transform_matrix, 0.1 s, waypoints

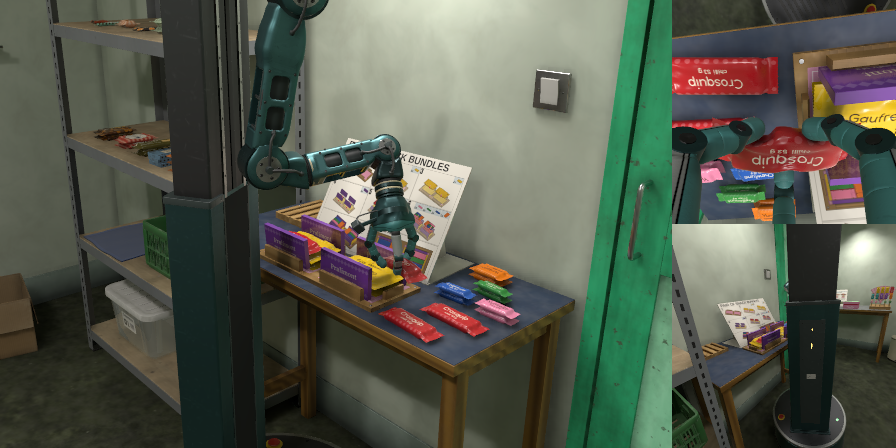R 271 81 111, 7 11 -99, -42 91 7, 37, tips 0 -27 151, 23 13 152, -22 13 151. Base. Camera 614 -1328 730, -30 89 -34, 95 32 1
matrix: -0.907 -0.416 0.067 0.271 -0.408 0.907 0.109 0.081 -0.106 0.072 -0.992 0.111; gripper: 0.037; thumb: 0.000 -0.027 0.151; index: 0.023 0.013 0.152; middle: -0.022 0.013 0.151
base: 0.000 0.000 0.000

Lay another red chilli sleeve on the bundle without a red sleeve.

matrix: -0.849 -0.503 0.160 0.192 -0.450 0.848 0.279 0.155 -0.276 0.165 -0.947 0.127; gripper: 0.034; thumb: 0.000 -0.027 0.152; index: 0.023 0.014 0.151; middle: -0.020 0.012 0.151
